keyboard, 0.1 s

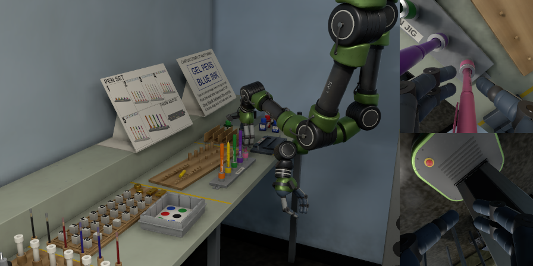R 372 810 1576, 47 87 -16, 77 -32 56, 17, tips 0 -18 145, 12 16 147, -12 16 147. L 184 608 1796, 0 100 -1, -23 1 97, 23, tips 0 21 146, 12 -20 147, -12 -19 146. Base. Camera 1545, 0 30 95, 100 0 0

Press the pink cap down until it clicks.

L> f7
